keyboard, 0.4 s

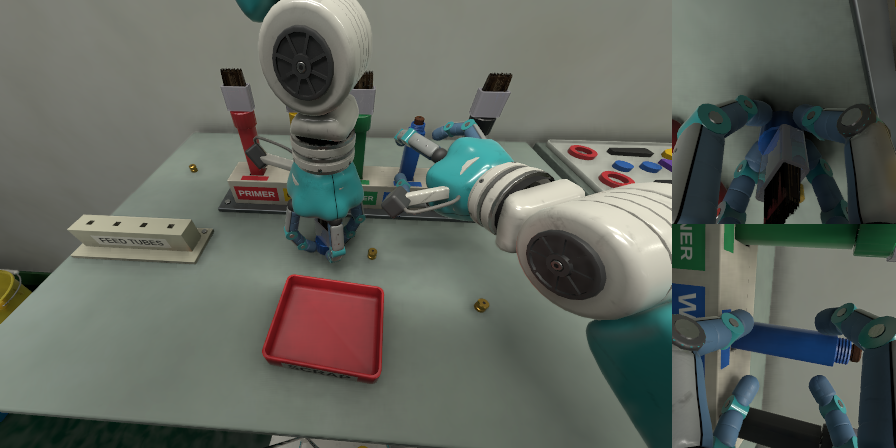R 113 174 291, -24 27 93, 62 -69 36, 57, tips 0 -35 123, 36 0 123, 0 36 123, -36 0 123. L -13 256 216, -1 100 1, -32 -1 95, 25, tips 0 18 123, 20 0 123, 0 -21 123, -19 0 123. Base. Head 12 46. Camera 269, 0 72 69, 100 0 0

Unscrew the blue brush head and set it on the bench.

R> a3 w11 q3 x15 thumb 0 6 0 index -5 0 0 middle 0 -5 0 ring 5 0 0 L> r16 z20 thumb 0 9 0 index 10 0 0 middle 0 -9 0 ring -11 0 0
